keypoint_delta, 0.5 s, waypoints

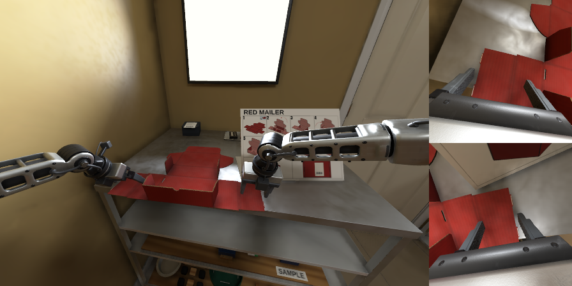R 140 370 380, -4 97 25, 99 7 -14, 72. L -337 369 441, 14 82 56, 99 -7 -13, 108. Base. Camera 1255, 0 43 90, 100 0 0

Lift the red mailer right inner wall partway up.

R490512501501500500501500500 L510511499 B500500500
